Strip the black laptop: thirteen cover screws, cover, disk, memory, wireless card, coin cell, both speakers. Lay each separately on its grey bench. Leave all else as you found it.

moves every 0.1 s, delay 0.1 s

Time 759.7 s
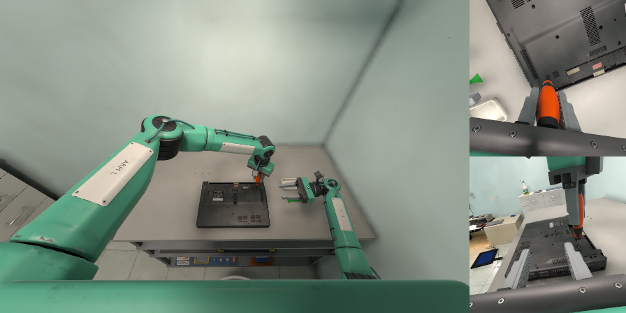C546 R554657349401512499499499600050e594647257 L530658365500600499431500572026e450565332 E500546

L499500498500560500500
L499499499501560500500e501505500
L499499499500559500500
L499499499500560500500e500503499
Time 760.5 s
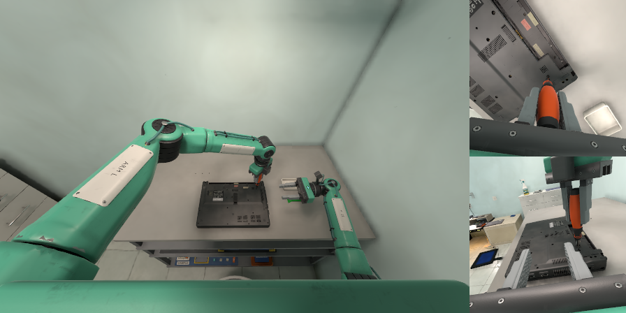C546 R554657349401512499499499600050e594647257 L530658365499600500585501552026e450567332 E500546

L499499499500561499500
L499499500501561500500e502503500
L499499499501560500500
L499499498500560500500e502501500
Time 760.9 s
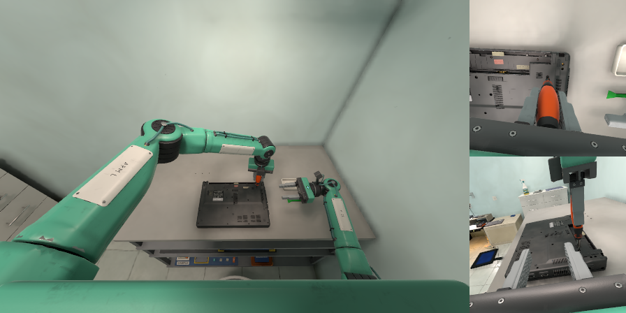C546 R554656349401512499499500600050e594647257 L530657365500600500594500466026e450567332 E500546

L499499498500556500500
L499502499500535500500
L499505499500509500500
L499504499500478500500e504503499
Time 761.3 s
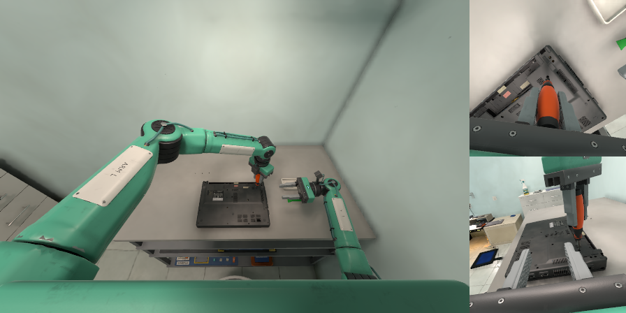C546 R554656349401512499499499600050e594647257 L530658365500600500564500423026e450567332 E500546

L499504499500453500500e504502499
L499504499500441499500e501503499
L499504499500439499500e500503499
L499504499500438500500e502503499
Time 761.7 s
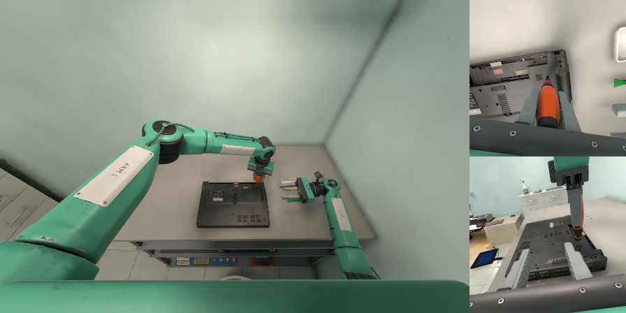C546 R555657349401512499499499600050e594647258 L530659365500600500599500489026e450567332 E500546

L499504499500437500500e502503499
L499504498500438500500e501503499
L499504498500439499500e502502500
L499504498500438499500e502502500
